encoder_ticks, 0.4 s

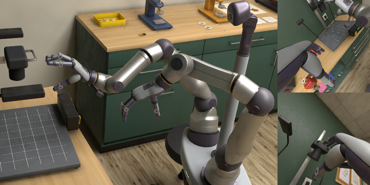R joints -27 41 87 4 -59 -24, 729 -8 1219, 95 25 -18, 17 4 98, 106, tips 16 -12 136, 28 115 137, 6 116 138, -18 116 134. L joints -36 -7 106 -40 64 43, 395 212 1186, 0 0 -100, -100 0 0, 106, tips 17 12 136, 28 -115 137, 5 -116 138, -18 -116 134. Camera 608 1575 2094, -12 -85 -51, -99 10 8
1743,2516,3041,2096,1378,1775,106,16,-12,136,28,115,137,6,116,138,-18,116,134,1633,1974,3254,1592,2775,2532,106,17,12,136,28,-115,137,5,-116,138,-18,-116,134

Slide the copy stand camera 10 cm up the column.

1754,2611,2845,2088,1478,1778,106,16,-12,136,28,115,137,5,116,138,-18,116,134,1633,1974,3254,1592,2775,2531,106,17,12,136,28,-115,137,5,-116,138,-18,-116,134
